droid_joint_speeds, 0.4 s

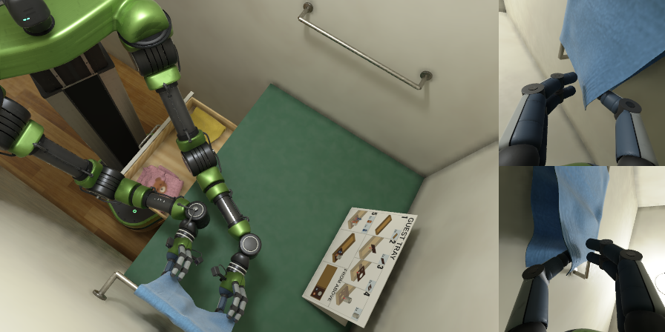R joints -37 26 77 -102 -94 48, 651 -48 1166, 59 -42 70, -7 83 55, 10, tips 0 -13 143, 12 14 145, -12 14 145. L joints -3 39 56 93 -59 -60, 824 23 1155, 58 -49 64, 2 -79 -62, 14, tips 0 15 145, 12 -15 146, -12 -16 146. Torso joints 587. Base. Camera 738 41 2170, -23 25 -94, 55 83 9

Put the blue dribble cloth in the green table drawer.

[0.01, -0.02, 0.01, 0.00, 0.01, 0.01, 0.94, 0.000, 0.006, 0.003, 0.000, -0.008, 0.002, 0.000, -0.008, 0.002, -0.01, 0.00, -0.02, 0.01, 0.01, -0.02, 0.98, 0.000, -0.010, -0.001, 0.000, 0.008, 0.000, 0.000, 0.008, 0.000, 0.000, 0.000, 0.000, 0.000]
